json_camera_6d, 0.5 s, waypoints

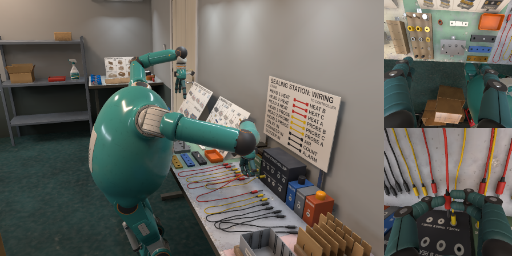R 266 225 1358, 6 99 14, -27 -12 96, 8, tips 0 -13 129, 12 11 131, -12 12 130. L -64 -205 1725, -1 94 34, 31 33 -89, 126, tips 0 75 145, 12 -74 147, -12 -74 147. Base. Camera 733, 1 -94 -34
{"right": {"position": [0.266, 0.225, 1.358], "rotation": [-0.961, 0.098, -0.259, -0.270, -0.118, 0.956], "gripper": 0.008, "thumb": [0.000, -0.013, 0.129], "index": [0.012, 0.011, 0.131], "middle": [-0.012, 0.012, 0.130]}, "left": {"position": [-0.064, -0.205, 1.725], "rotation": [0.951, -0.095, 0.294, 0.309, 0.326, -0.893], "gripper": 0.126, "thumb": [0.000, 0.075, 0.145], "index": [0.012, -0.074, 0.147], "middle": [-0.012, -0.074, 0.147]}, "base": [0.000, 0.000, 0.000]}

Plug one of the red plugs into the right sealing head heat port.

{"right": {"position": [0.254, 0.199, 1.447], "rotation": [-0.951, 0.117, -0.286, -0.299, -0.117, 0.947], "gripper": 0.000, "thumb": [0.000, -0.004, 0.123], "index": [0.012, 0.003, 0.126], "middle": [-0.012, 0.004, 0.126]}, "left": {"position": [-0.063, -0.204, 1.725], "rotation": [0.951, -0.095, 0.294, 0.309, 0.326, -0.894], "gripper": 0.126, "thumb": [0.000, 0.075, 0.145], "index": [0.012, -0.074, 0.147], "middle": [-0.012, -0.074, 0.147]}, "base": [0.000, 0.000, 0.000]}
